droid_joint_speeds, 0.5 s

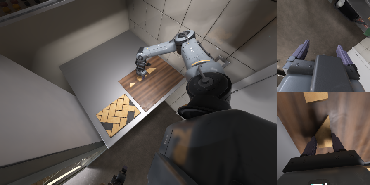R joints 51 71 -85 82 -57 -8 30, 388 -519 47, 0 0 -100, -93 36 -1, 51. L joints -46 1 -4 129 17 -83 -13, 170 250 37, 0 0 -100, 0 -100 0, 94. Torso joints 613. Base. Head -64 67. Camera 185 -52 842, 17 -35 -92, -90 -43 0

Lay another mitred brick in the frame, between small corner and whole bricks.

[0.11, -0.01, 0.05, 0.38, -0.22, -0.15, -0.16, 0.55, 0.00, 0.00, 0.01, 0.00, 0.00, 0.00, 0.00, 0.00, 0.000, 0.000, 0.000, 0.000, 0.00, 0.00]
